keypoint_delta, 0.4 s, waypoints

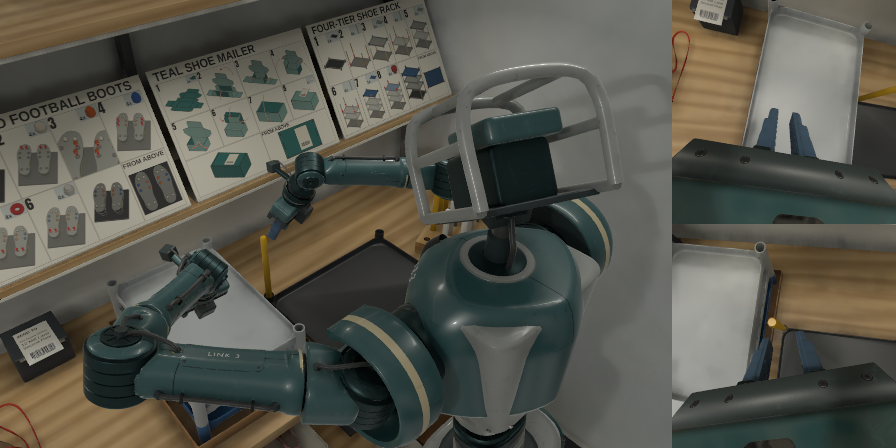R -138 862 1131, -38 90 23, 50 -1 87, 34. L -296 868 881, -34 84 43, 79 0 62, 18. Base. Camera 1127, 0 60 80, 100 1 0

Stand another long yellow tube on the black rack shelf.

R622489563503500518517500508 L500500500 B500500500
